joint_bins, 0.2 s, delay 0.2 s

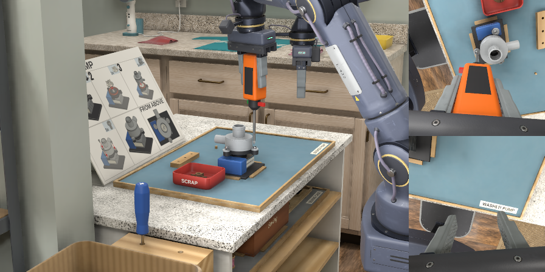R joints -33 14 -19 97 -15 76 1, 414 -171 180, -1 0 -100, 32 -95 0, 56. L joints -20 32 18 71 -20 90 -69, 463 25 237, -3 -9 -100, 95 -32 0, 42. Torso joints 459. Base. Camera -157 1469 546, 44 -85 -27, -89 -46 -1

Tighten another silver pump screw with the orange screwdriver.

128 128 128 128 128 128 128 129 121 140 129 110 125 136 126 75 128 128 128 128
